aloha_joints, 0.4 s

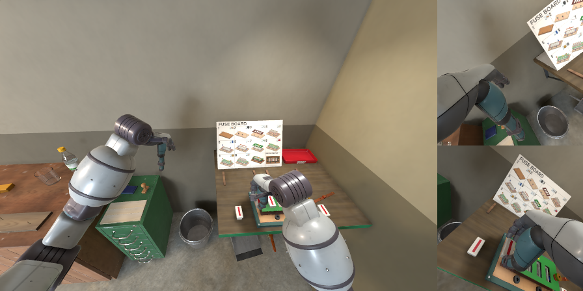R joints 20 19 -17 135 12 -101 20, 517 -137 118, -1 0 -100, 99 13 -1, 49, tips 21 24 153, 33 92 155, 9 93 155. L joints 37 37 -12 119 33 -96 26, 649 299 210, 0 0 -100, -100 0 0, 119, tips 21 13 152, 30 -130 154, 6 -130 154. Torso joints 550. Base. Camera 140 7 683, 79 6 -61, 8 -100 0
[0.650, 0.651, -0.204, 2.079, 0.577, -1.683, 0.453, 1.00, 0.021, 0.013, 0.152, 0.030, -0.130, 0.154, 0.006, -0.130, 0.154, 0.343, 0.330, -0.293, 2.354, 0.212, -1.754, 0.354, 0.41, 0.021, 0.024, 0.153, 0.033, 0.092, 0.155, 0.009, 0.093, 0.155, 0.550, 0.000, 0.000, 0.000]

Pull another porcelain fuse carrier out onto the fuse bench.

[0.651, 0.650, -0.205, 2.079, 0.577, -1.683, 0.454, 1.00, 0.021, 0.013, 0.152, 0.030, -0.130, 0.154, 0.006, -0.130, 0.154, 0.263, 0.308, -0.376, 2.293, 0.113, -1.633, 0.381, 0.29, 0.024, 0.059, 0.143, 0.032, 0.073, 0.151, 0.008, 0.073, 0.149, 0.550, 0.000, 0.000, 0.000]
